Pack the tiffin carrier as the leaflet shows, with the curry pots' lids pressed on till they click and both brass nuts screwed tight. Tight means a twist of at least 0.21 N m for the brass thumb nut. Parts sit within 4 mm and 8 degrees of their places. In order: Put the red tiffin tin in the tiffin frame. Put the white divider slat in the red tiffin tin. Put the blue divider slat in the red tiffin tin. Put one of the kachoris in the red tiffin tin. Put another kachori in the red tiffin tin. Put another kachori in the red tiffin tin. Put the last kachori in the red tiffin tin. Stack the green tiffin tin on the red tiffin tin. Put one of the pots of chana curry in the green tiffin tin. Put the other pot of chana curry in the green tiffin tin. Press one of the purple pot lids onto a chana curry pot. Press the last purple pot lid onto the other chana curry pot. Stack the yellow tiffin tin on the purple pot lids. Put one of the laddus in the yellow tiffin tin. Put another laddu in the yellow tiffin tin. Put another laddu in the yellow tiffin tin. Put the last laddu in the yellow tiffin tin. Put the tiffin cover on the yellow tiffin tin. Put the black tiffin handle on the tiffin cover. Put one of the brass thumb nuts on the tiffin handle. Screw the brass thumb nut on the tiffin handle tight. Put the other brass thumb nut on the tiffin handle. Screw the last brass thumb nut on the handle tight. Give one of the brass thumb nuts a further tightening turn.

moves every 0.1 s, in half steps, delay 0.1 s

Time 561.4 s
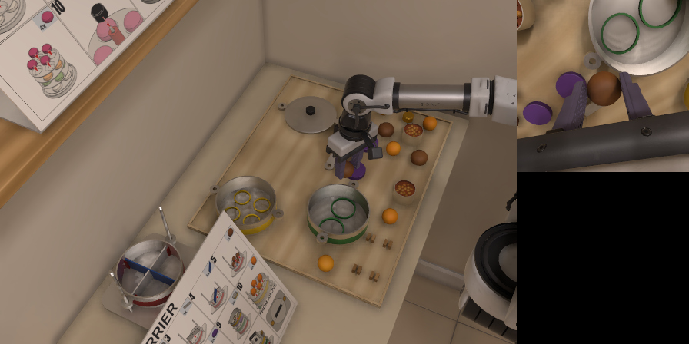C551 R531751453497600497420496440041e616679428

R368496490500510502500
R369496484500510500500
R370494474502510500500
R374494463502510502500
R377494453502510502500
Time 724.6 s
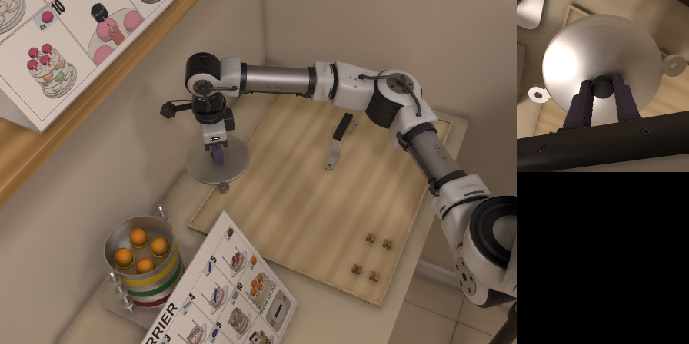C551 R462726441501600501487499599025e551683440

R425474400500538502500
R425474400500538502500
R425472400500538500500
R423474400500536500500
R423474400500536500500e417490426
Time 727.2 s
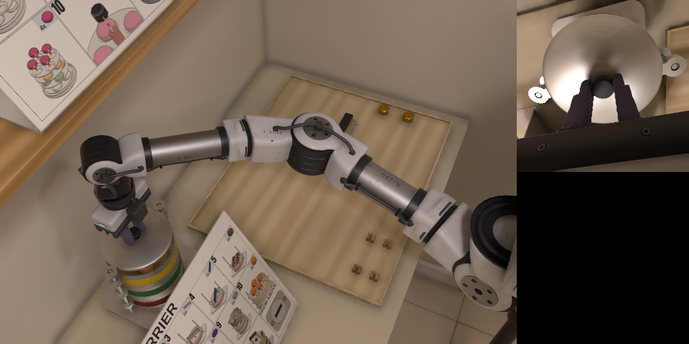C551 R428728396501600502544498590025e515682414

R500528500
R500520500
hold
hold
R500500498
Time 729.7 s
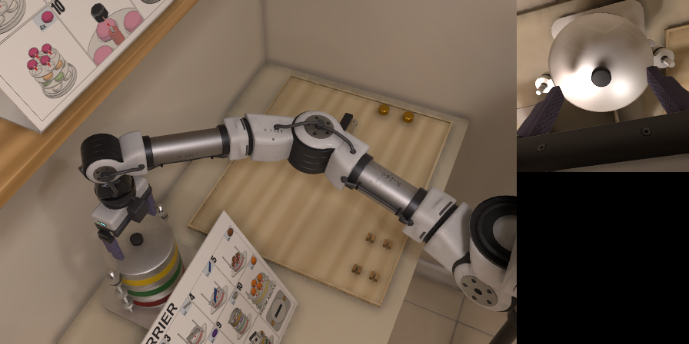C551 R429721397501600502544498590102e516679414

R570472559
R592508581
R598518586
R600520584e599518576
R600520584
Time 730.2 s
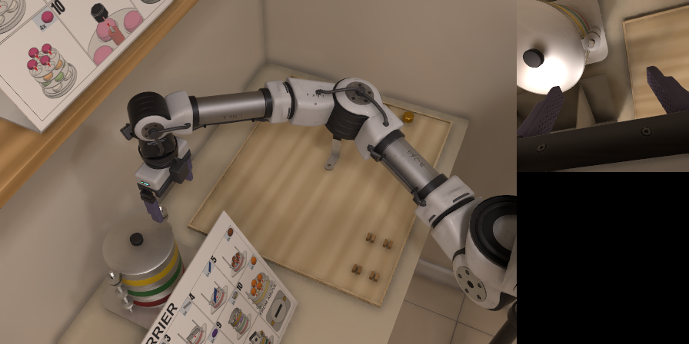C551 R452720416500600502544498590102e539678434

R600520586498502500500
R600522586
R598520584
R598518584
R598518584
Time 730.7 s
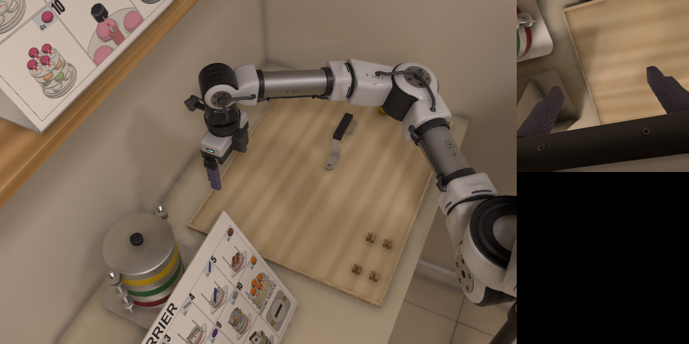C551 R478725439500600501545499589102e568682446

R598520584
R598520584
R598518584e588522505
R598518584
R598518584
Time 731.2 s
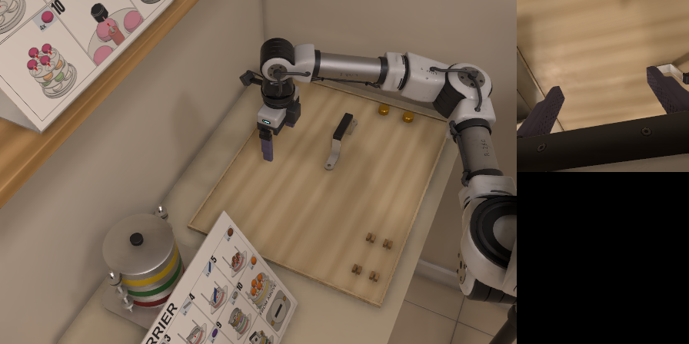C551 R505730462500600501545499589102e594687447

R598520584
R596518583
R596518583
R598518584
R585528573
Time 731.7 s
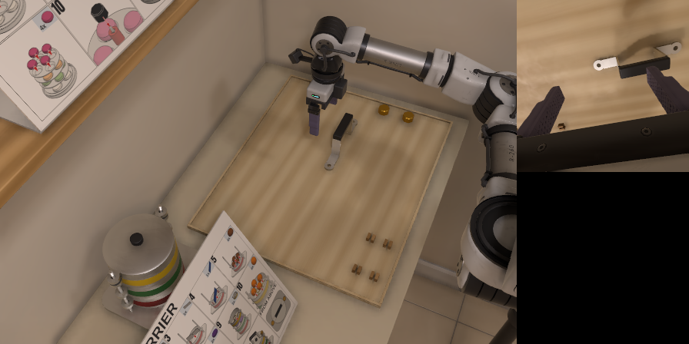C551 R532735484500600501545499589102e612691444

R560546553
R534552531
R513544511
R504528502
R500512500
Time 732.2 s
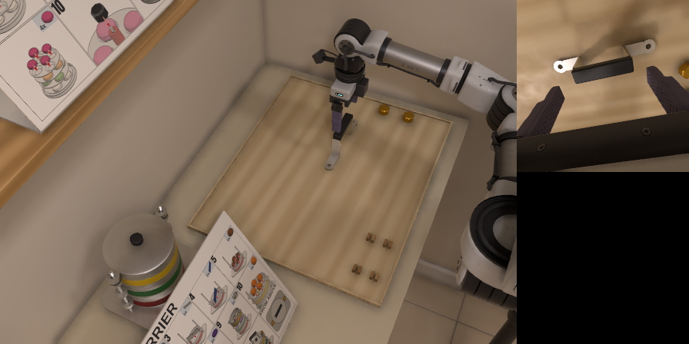C551 R541746492501600501545499589102e617696443

hold
hold
hold
R498520500
R496540500498500500500
R496550500
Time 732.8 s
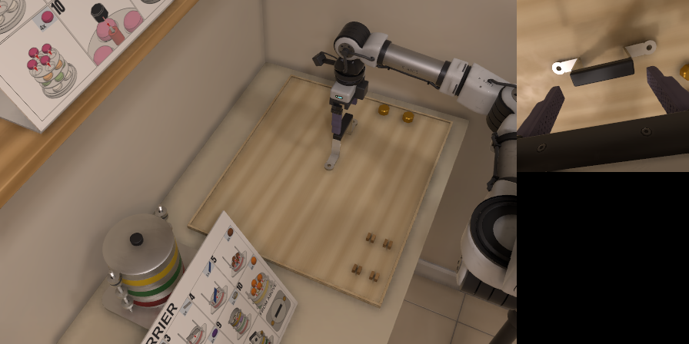C551 R540749492501600501545499589102e616698443

R498546500
R500534500
R502522500e502518498
hold
R500504500
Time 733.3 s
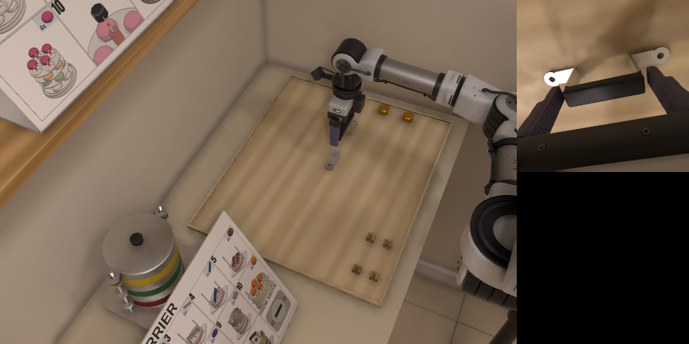C551 R540759492501600500545500589102e616703443

hold
hold
R500500500500500500460
R500500500500500500460
R500500500500500500460
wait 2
R500500500500500500460
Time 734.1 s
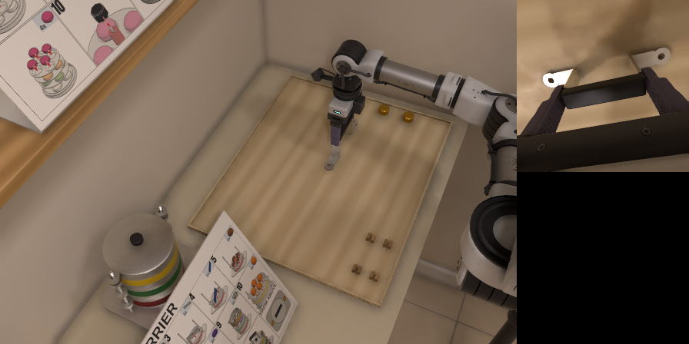C551 R540759492501600500545500589088e616703443

R500500500500500500490
R500500500500500500490
R500500500500500500490
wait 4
R500480500
R496460496
R477444480
R457436463
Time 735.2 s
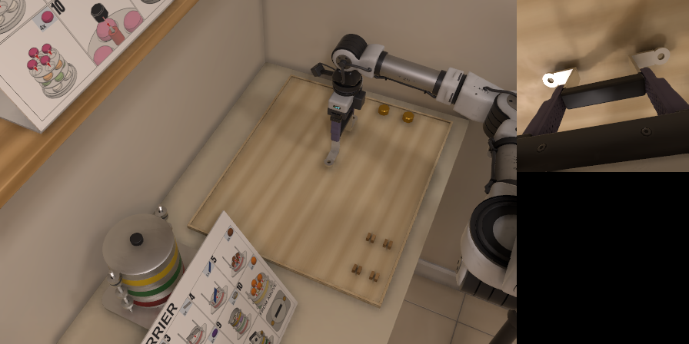C551 R538752490501600500545500589088e616699443

R430442443
R413456427
R406462419
R408462419
R408462419e433484511
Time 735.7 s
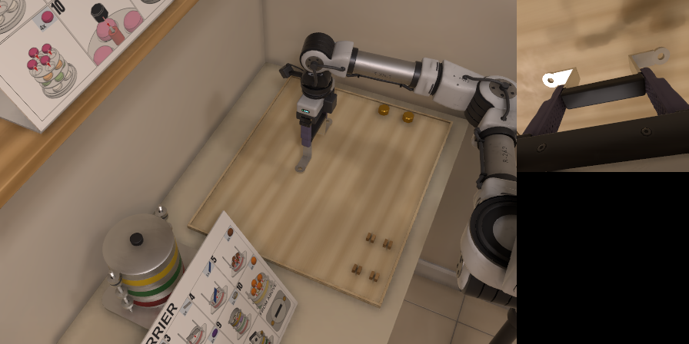C551 R516739471501600500545499589088e603692447

R406462421e425482508
R406464421e415480506
R406462421
R406462419e414462494
R406462419e413446485
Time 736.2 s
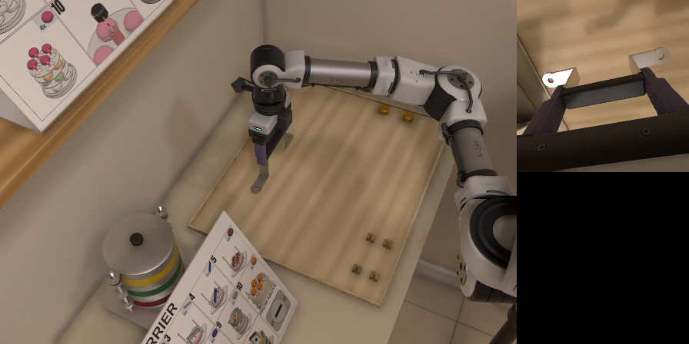C551 R490729450501600500545499589088e580685447

R406462421e409450479
R408462421e405470477
R408464419
R406464419
R406462421
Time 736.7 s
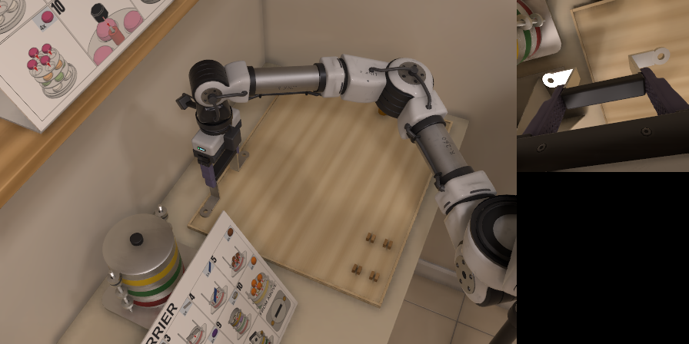C551 R465719428501600500545499589088e553676440

R406462421
R408462419
R408462419
R406462421
R410468423
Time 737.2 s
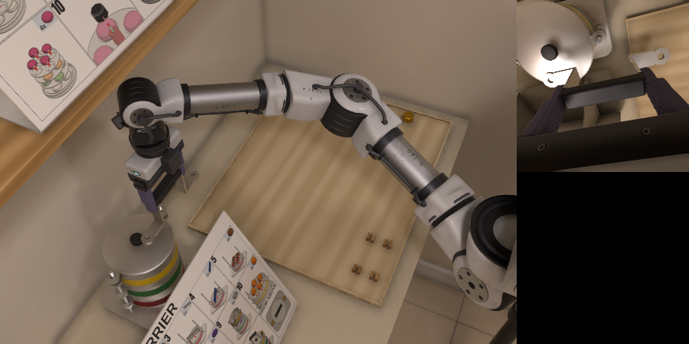C551 R439708406501600500545500589088e526670421

R426490438
R447512456502500502500
R473526480
R492528495
R500518502
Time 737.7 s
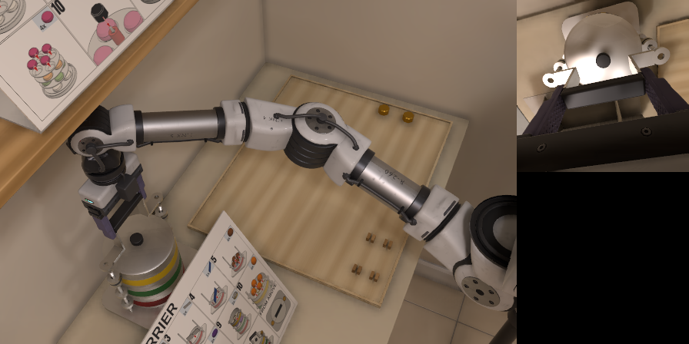C551 R427711396500600501545499589088e515672410

hold
R500500500
hold
R500502500
R500506500500498500500
R502512500
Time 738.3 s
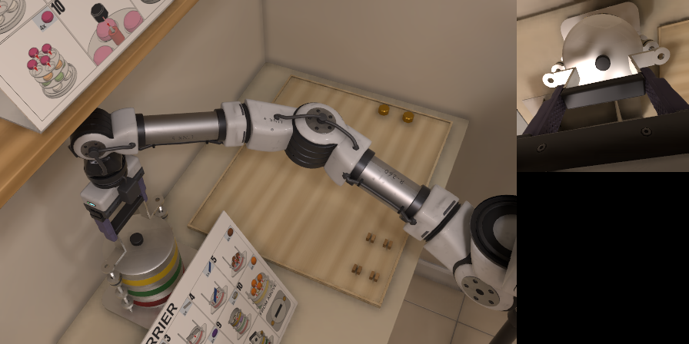C551 R427712396500600501545499589088e515673410

R502514500
R500514500
R500516500
R500514500
R500508500
